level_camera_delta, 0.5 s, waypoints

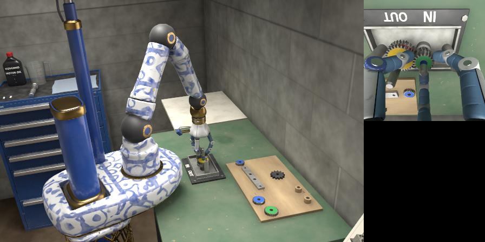R 28 814 1410, 0 100 1, 31 -1 95, 36, tips 0 -27 147, 21 12 147, -23 13 147. Base. Camera 891, -3 42 91, 100 7 0

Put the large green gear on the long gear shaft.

R518426469508498488508t500497500i505503500m497502500 B500500500
